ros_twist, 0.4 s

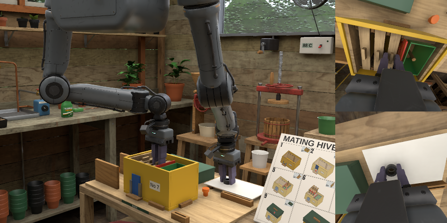R 493 -110 844, 14 -1 -99, -10 -100 0, 31. L 261 42 940, 0 0 -100, -9 -100 0, 20. Base. Camera -721 -776 1338, 77 61 -17, 62 -78 1

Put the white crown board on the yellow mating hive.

right_twist: {linear: {x: 0.000, y: 0.000, z: 0.005}, angular: {x: 0.00, y: 0.00, z: 0.00}}
right_gripper: {position: 0.021}
left_twist: {linear: {x: 0.006, y: 0.013, z: 0.062}, angular: {x: -0.01, y: -0.03, z: 0.00}}
left_gripper: {position: 0.020}
cmd_vel: {linear: {x: 0.000, y: 0.000}, angular: {z: 0.000}}
